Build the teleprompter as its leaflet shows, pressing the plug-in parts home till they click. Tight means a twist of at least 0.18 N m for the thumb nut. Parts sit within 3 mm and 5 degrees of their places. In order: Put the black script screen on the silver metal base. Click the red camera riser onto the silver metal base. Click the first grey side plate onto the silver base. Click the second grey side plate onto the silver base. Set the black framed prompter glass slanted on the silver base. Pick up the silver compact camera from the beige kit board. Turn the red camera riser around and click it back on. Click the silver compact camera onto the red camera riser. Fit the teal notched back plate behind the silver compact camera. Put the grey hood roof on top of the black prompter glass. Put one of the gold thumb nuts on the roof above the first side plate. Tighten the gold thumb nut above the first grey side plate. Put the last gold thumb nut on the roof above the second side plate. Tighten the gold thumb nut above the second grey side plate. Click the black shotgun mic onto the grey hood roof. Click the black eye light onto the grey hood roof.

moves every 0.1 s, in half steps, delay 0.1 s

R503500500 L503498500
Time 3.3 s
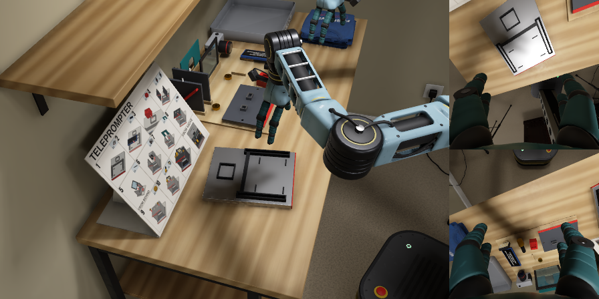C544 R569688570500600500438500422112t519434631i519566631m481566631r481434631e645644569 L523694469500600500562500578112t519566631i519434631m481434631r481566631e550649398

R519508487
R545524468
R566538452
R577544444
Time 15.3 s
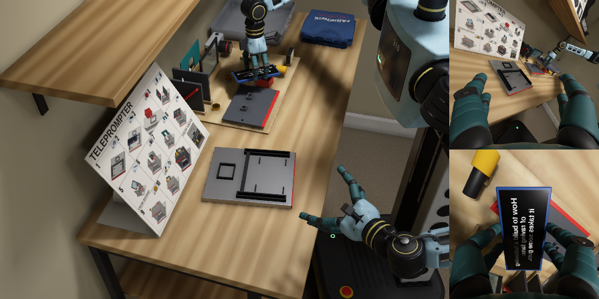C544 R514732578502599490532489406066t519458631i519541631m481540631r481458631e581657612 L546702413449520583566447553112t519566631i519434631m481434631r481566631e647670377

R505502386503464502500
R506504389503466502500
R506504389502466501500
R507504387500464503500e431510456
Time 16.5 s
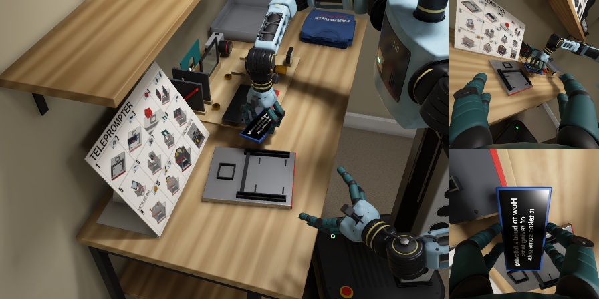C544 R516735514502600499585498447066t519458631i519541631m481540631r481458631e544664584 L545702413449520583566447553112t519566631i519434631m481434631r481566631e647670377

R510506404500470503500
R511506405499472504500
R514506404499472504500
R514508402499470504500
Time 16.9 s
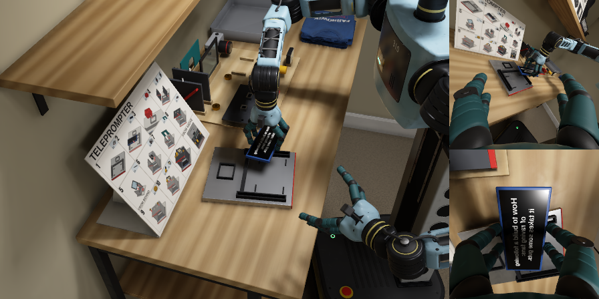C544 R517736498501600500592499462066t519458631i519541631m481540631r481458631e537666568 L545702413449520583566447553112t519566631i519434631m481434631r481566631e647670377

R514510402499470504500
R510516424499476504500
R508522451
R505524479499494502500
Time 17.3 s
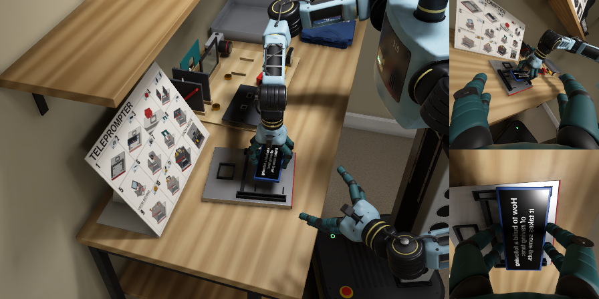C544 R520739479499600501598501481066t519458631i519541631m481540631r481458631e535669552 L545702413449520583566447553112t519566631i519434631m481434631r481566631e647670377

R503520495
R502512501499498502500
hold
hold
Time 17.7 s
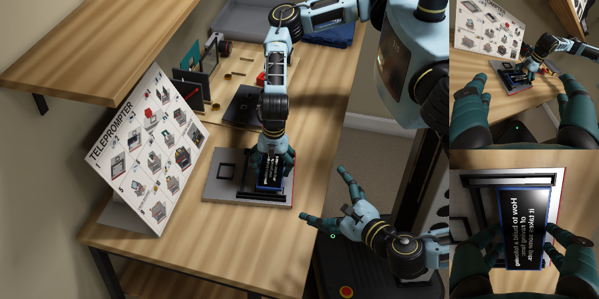C544 R520743476498600501599502484066t519458631i519541631m481540631r481458631e535671549 L545702413449520583566447553112t519566631i519434631m481434631r481566631e647670377

hold
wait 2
Re498492499
R501498506
hold
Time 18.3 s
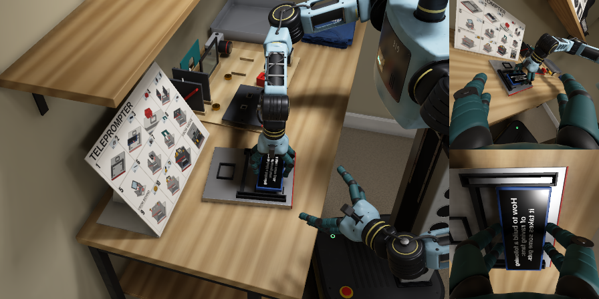C544 R520743476498600501599502484066t519458631i519541631m481540631r481458631e535670549 L545702413449520583566447553112t519566631i519434631m481434631r481566631e647670377

R502496504
hold
hold
hold
R502502501
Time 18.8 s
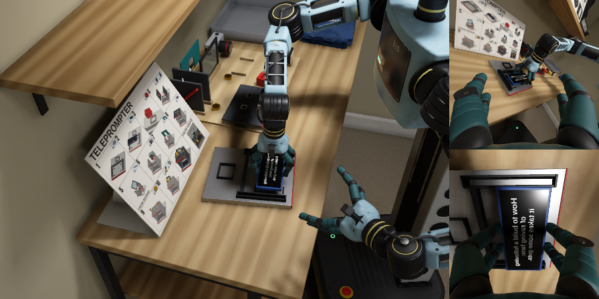C544 R520743477498600501599502484066t519458631i519541631m481540631r481458631e535670550 L545702413449520583566447553112t519566631i519434631m481434631r481566631e647670377

R501506498500498500500
R501512498
R500516500
R502518501
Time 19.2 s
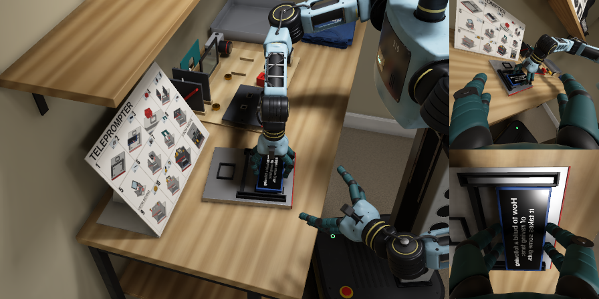C544 R520744476498600501599502485066t519458631i519541631m481540631r481458631e535670549 L545702413449520583566447553112t519566631i519434631m481434631r481566631e647670377

R503516502
R503512502
R502508501
hold
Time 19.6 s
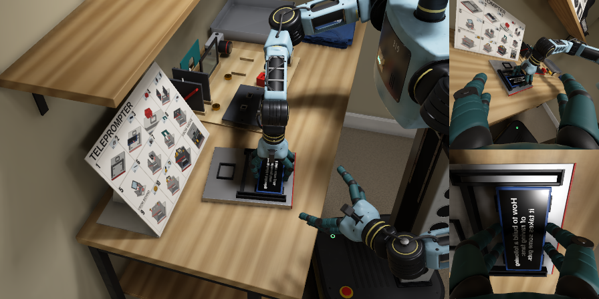C544 R520747476498600501599502485066t519458631i519541631m481540631r481458631e535672548 L545702413449520583566447553112t519566631i519434631m481434631r481566631e647670377

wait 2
R500498503500500500500t500509500i500485499m500485499r500516499
Rt500499500i500499500m500499500r500499500
Rt500498500i500502500m500502500r500498500
R503494502t500496500i500504500m500504500r500496500
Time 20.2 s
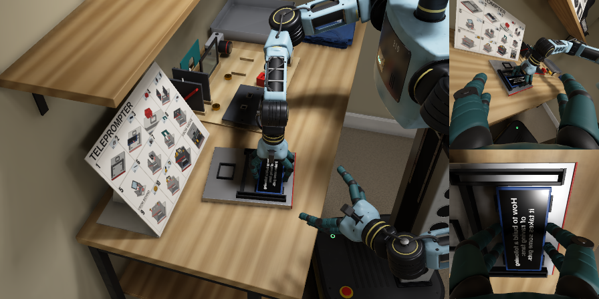C544 R520748476499600501599502485067t519458631i519541631m481541631r481457631e536672548 L545702413449520583566447553112t519566631i519434631m481434631r481566631e647670377

R503482502t500494500i500507500m500508500r500494500
R503468502t500494500i500507500m500508500r500494500
R501454508t500497500i500505500m500505500r500497500
R502446521i500502500
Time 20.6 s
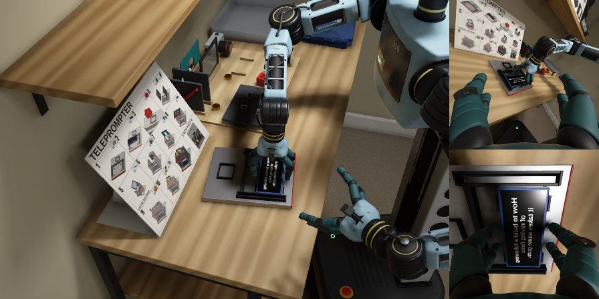C544 R520746476498600501599502485077t519452631i519546631m481546631r481452631e535671549 L545702413449520583566447553112t519566631i519434631m481434631r481566631e647670377

R503458551500504500500
R505478582500508500500
R507494608501510498500e515486599
R507500621500512497500e523484605
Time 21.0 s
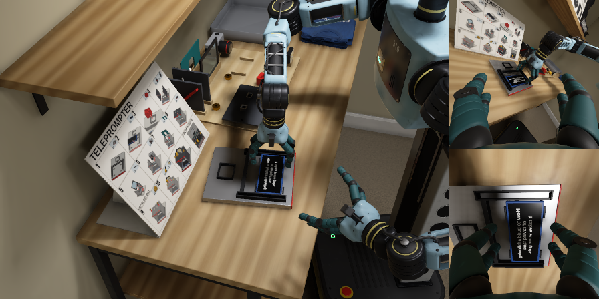C544 R520738484498600500599502483082t519451631i519549631m481549631r481451631e535668557 L545702413449520584566447553112t519566631i519434631m481434631r481566631e647670377

R509502629501512498500
R510504635501512498500
R509504636501512498500
R506504632501512498500
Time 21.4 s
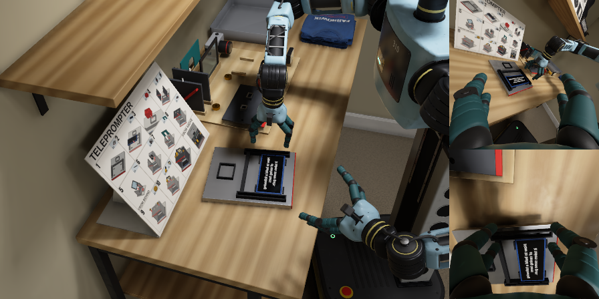C544 R521738502498600500597502477082t519451631i519549631m481549631r481451631e541665577 L545702413449520584566447553112t519566631i519434631m481434631r481566631e647670377

R506502627501512498500
R507502621501510498500
R508502613501510498500
R507502608501510498500
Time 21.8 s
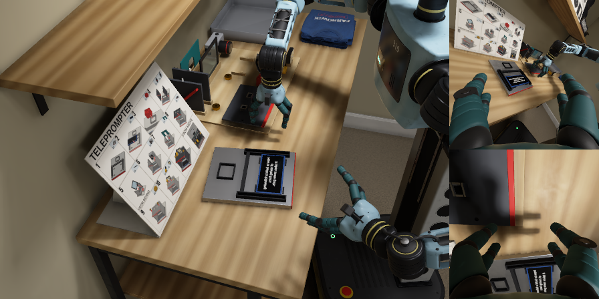C544 R522739528498600500595502469082t519451631i519549631m481549631r481451631e553663595 L545702413449520584566447553112t519566631i519434631m481434631r481566631e647670377

R507500608501510498500
R506498612501510498500
R505494617501510498500
R506492619503512500500
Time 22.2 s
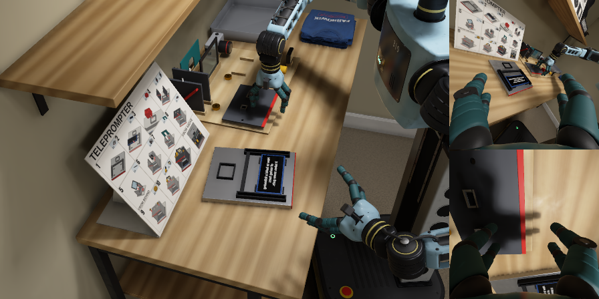C544 R523739545499600500594501465082t519451631i519549631m481549631r481451631e567661606 L545702413449520584566447553112t519566631i519434631m481434631r481566631e647670377

R507492625502512501500
R509490629502512501500
R509490629500512500500
R507488625501512498500
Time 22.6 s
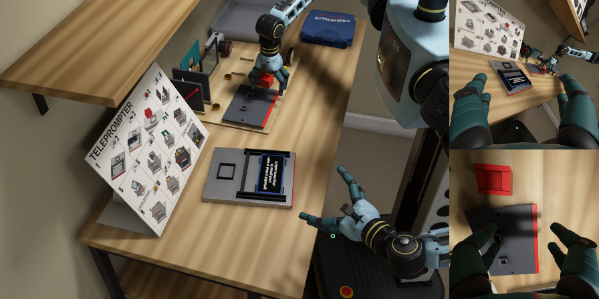C544 R524737569499600500590501457082t519451631i519549631m481549631r481451631e582658613 L545702413449520584566447553112t519566631i519434631m481434631r481566631e647670377

R505490617501510498500
R505490604503508500500
R503496571502506501500
R502500538
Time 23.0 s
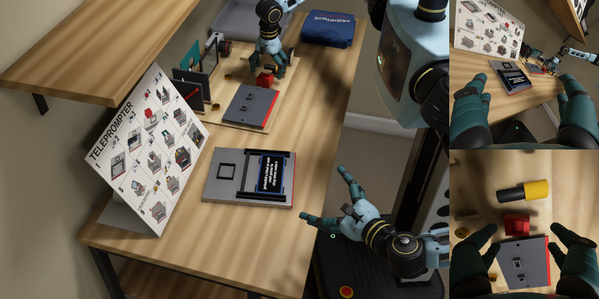C544 R525736590500600500588500452082t519451631i519549631m481549631r481451631e593656615 L546702413449520583566447553112t519566631i519434631m481434631r481566631e647670377

R502502514
hold
hold
hold
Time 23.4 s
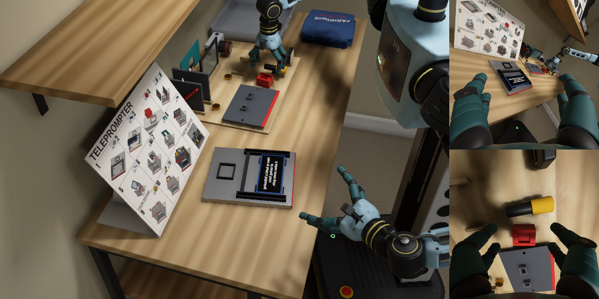C544 R525736595499600501587501450082t519451631i519549631m481549631r481451631e594655616 L545702413449520583566447553112t519566631i519434631m481434631r481566631e647670377

hold
hold
R502500497
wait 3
R498520499t500506500i500495500m500495500r500506500
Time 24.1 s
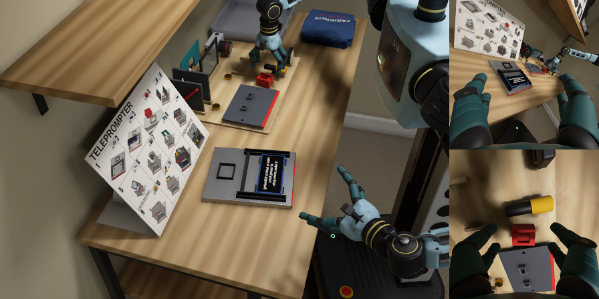C544 R525736595499600501587501450082t519451631i519549631m481549631r481451631e594655615 L546702413449520583566447553112t519566631i519434631m481434631r481566631e647670377

R497540500t500501500i500498500m500498500r500503500
R497552500t500507500i500489500m500489500r500512500
R500548500500500500500i500496500m500496500r500505500
R503534500i500496500m500496500r500505500
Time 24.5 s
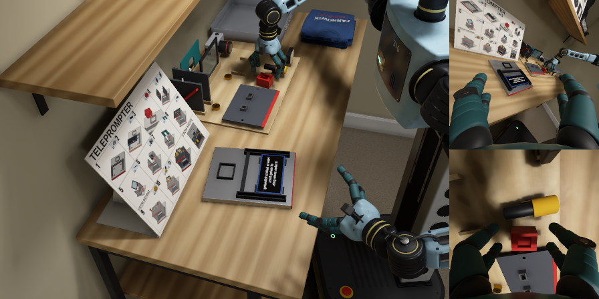C544 R524741595500600501587501450075t519454631i519545632m481545631r481455631e592656615 L546702413449520583566447553112t519566631i519434631m481434631r481566631e647670377

Rt500501500r500501500
R503504500500500500500t500507499i500488499m500488499r500512499
Rt500503500i500497500m500497500r500502500
R500498500t500508499i500490499m500490499r500511499
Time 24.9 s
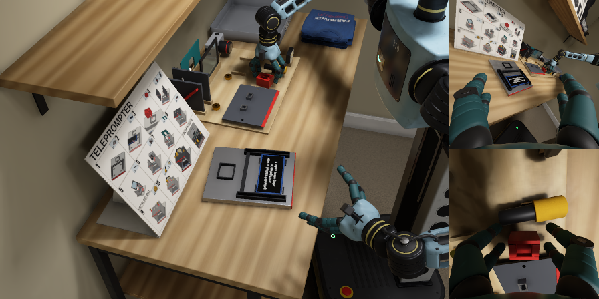C544 R525746595500600501587500450064t519459631i519540631m481540631r481461631e590657615 L545702413449520583566447553112t519566631i519434631m481434631r481566631e647670377

R500498500t500506500i500495500m500495500r500505500
Rt500511500
Rt500505500i500495500m500499500r500505500
Rt500505500i500495500m500501500r500499500
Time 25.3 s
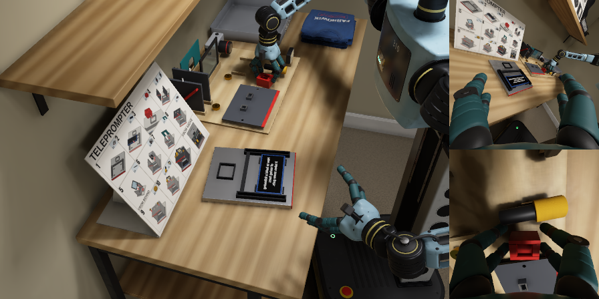C544 R525746595500600501587500450047t519469631i519532631m481533631r481468631e590657615 L545702413449520583566447553112t519566631i519434631m481434631r481566631e647670377

Rt500501500i500499500m500498500r500501500
Rt500508498i500488497m500485497r500513497
Rt500518494i500473490m500469490r500530490
Rt500527489i500460480m500456480r500544480
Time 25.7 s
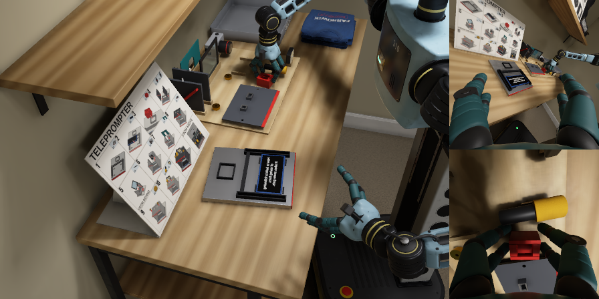C544 R525746595500600501587500450037t519474630i519527631m481532631r481469631e590657615 L545702413449520583566447553112t519566631i519434631m481434631r481566631e647670377

R503496500t500518492i500472485m500460482r500540482
R501478498t500485506i500520508m500495501r500504501
R501458498i500524510m500494501r500504501
R500446497500502500500m500493500r500505500
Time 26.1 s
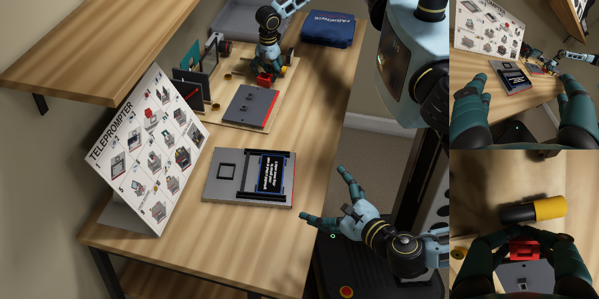C544 R525745595500600501587500450000t519489625i519503623m481531631r481470631e591657615 L545702413449520583566447553112t519566631i519434631m481434631r481566631e647670377

R498446489500504500500m500491500r500508500
R492458467500510500500m500490499r500509499
R486474441500518500500i500502500r500510499
R478488418500524500500m500489498r500511498
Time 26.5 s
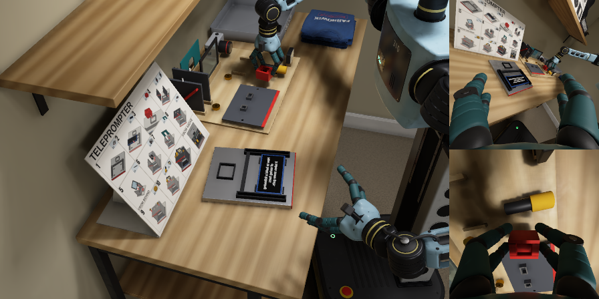C544 R524736593500600501586500448034t519474631i519525631m481531632r481469632e592656615 L546702413449520583566447553112t519566631i519434631m481434631r481566631e647670377

R472494404500530500500m500488498r500512498e434504485 Le500500500
R471498396498532499500m500487497r500513497
R471496393500532500500r500514497
R470498388500534500500m500486496r500515496
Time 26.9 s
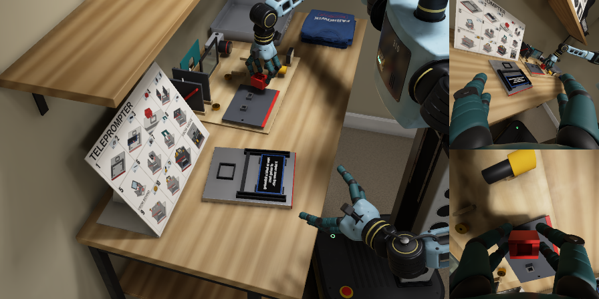C544 R519734577500600501576500434035t519474631i519526631m481530632r481469632e582657613 L545702413449520583566447553112t519566631i519434631m481434631r481566631e647670377

R469498382499536502500m500485496r500515496
R467498378497536500500m500484496r500516496
R468498376497536500500m500483496r500517496
R469498382497536500500e415506437
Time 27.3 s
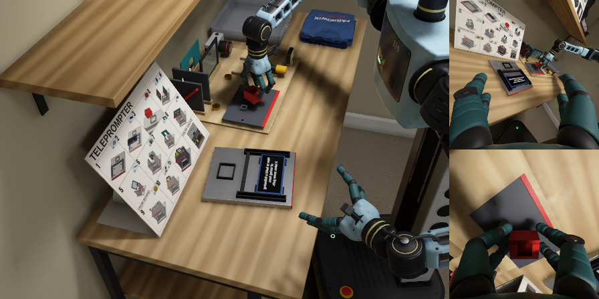C544 R513734556500600501560501420035t519474631i519526631m481530632r481469632e567659606 L545702413449520583566447553112t519566631i519434631m481434631r481566631e647670377

R471498386499534502500m500482495r500518495
R472498394499532502500m500481495r500519495
R475498401499530502500m500480495r500520495
R478498411499528502500m500480494r500521494
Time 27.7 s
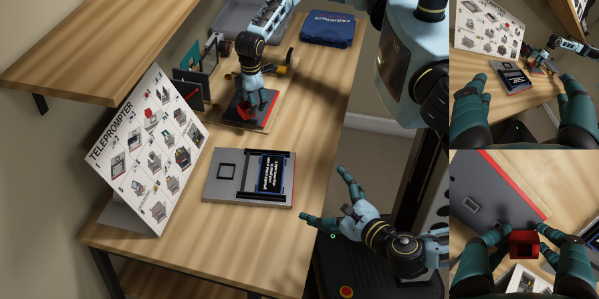C544 R507734536501600501541500409035t519474631i519526631m481530632r481470632e552660594 L545702413449520583566447553112t519566631i519434631m481434631r481566631e647670377

R478498413499526502500m500479494
R477498408499528502500m500478494r500522494
R473498400499530502500m500477493r500523493
R472498394499532502500e457506405
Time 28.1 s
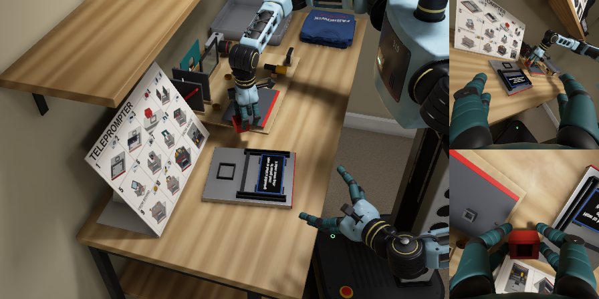C544 R503734519501600500525500403035t519474631i519526631m481530632r481470632e543662582 L545702413449520583566447553112t519566631i519434631m481434631r481566631e647670377

R472500394499532502500m500476493r500524493e464504403
R473500397499532502500m500475492r500525492
R473502400499532502500r500526492
R472504399498532503500m500474492
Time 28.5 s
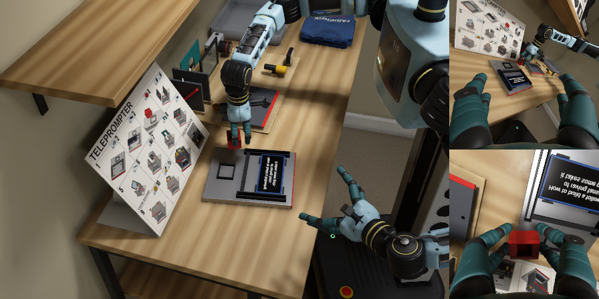C544 R497734500501600501505500400035t519474631i519526631m481530632r481470632e536664564 L545702413449520583566447553112t519566631i519434631m481434631r481566631e647670377

R472506401498530503500m500473491r500527491
R477512425498522503500r500528491
R486520454500514503500m500472491
R495522479m500471490r500529490
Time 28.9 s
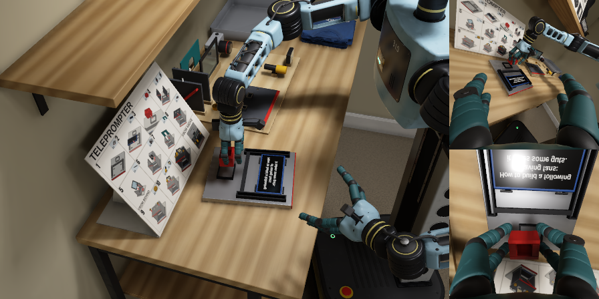C544 R493736483501600500487500401035t519474631i519526631m481530632r481470632e534666546 L545702413449520583566447553112t519566631i519434631m481434631r481566631e647670377

R499518494r500530490
R500512500m500470490
R500506503499500502500m500469489r500531489
hold
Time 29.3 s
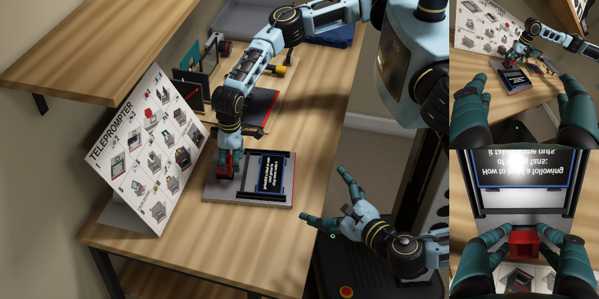C544 R492739480501600500484500401035t519474631i519526631m481530632r481470632e535668541 L545702413449520583566447553112t519566631i519434631m481434631r481566631e647670377

Rm500468489r500532489
Rm500468488r500533488
Rm500467488
Rm500466487r500534487
R502498504r500535487
R502496504m500465487
Rm500465486r500536486
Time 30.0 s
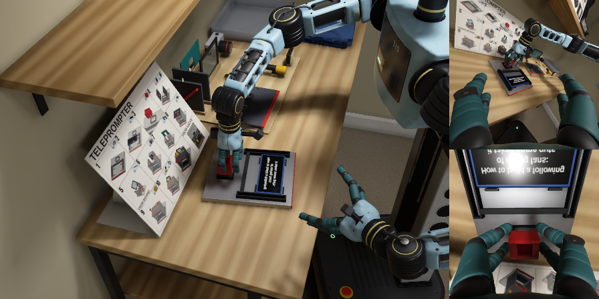C544 R491740480500600500484500401035t519474631i519526631m481530631r481470632e535668542 L545702413449520583566447553112t519566631i519434631m481434631r481566631e647670377

Rm500464486
Rm500463485r500537485
hold
Rm500462485r500538485
R503500502m500462484r500539484
R503504502m500461484
R503510502502502501500m500461483r500540483
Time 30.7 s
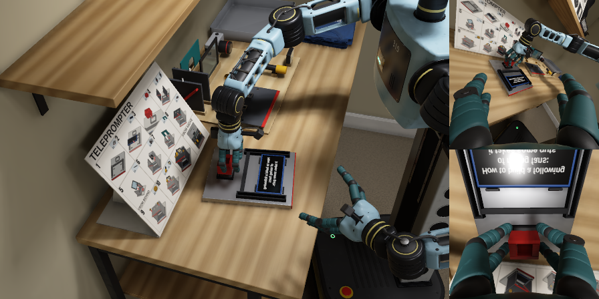C544 R492740481500600500485500401035t519474631i519526631m481530632r481470632e535668542 L545702413449520583566447553112t519566631i519434631m481434631r481566631e647670377

R503518502m500460483
R503522502
R503520502m500459482r500541482
R500514503
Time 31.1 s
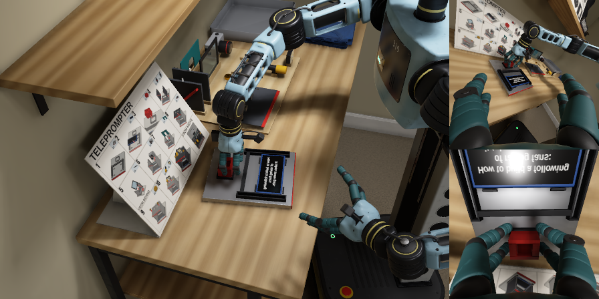C544 R492743481500600501484501401035t519474631i519526631m481530632r481470632e535670541 L545702413449520583566447553112t519566631i519434631m481434631r481566631e647670377

hold
hold
hold
R502502504t500493500i500506500m500464485r500536485
R502498504t500483500i500517500m500474491r500526491
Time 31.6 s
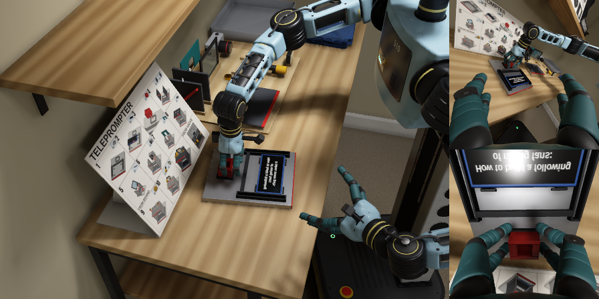C544 R492743480499600501484501401035t519474631i519526631m481530631r481470632e535670541 L546702413449520583566447553112t519566631i519434631m481434631r481566631e647670377

Rm500476492r500524492
Rm500478493r500521493
Rm500480494r500519494
R502498501m500482495r500517495
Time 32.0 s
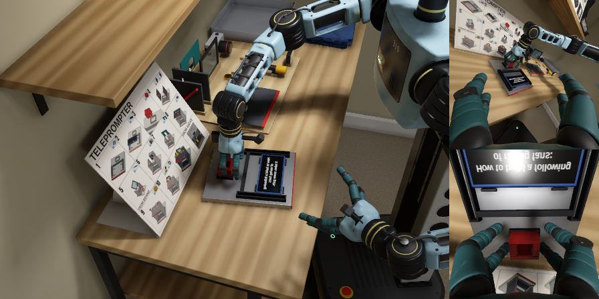C544 R492743481500600501484501401066t519458631i519541631m481531631r481470631e535670541 L545702413449520583566447553112t519566631i519434631m481434631r481566631e647670377

Rm500484496r500514496
Rm500486496r500512496
Rm500489497r500510497
Rm500491498r500508498
Rm500493498r500505498
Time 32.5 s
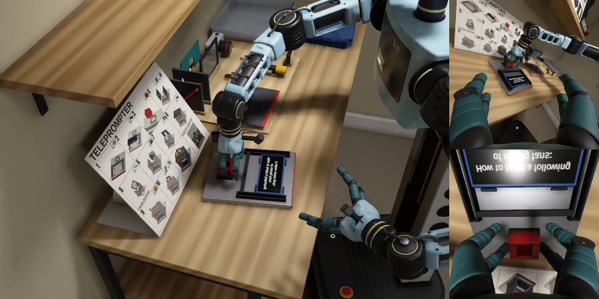C544 R492743481500600501484501401069t519458631i519543631m481531631r481469630e535670541 L545702413449520583566447553112t519566631i519434631m481434631r481566631e647670377

Rm500495499r500504499
Rt500494500i500505500m500503501r500496501
Rm500507501r500493501
Ri500505500m500509501r500490501
Rm500512500r500488500
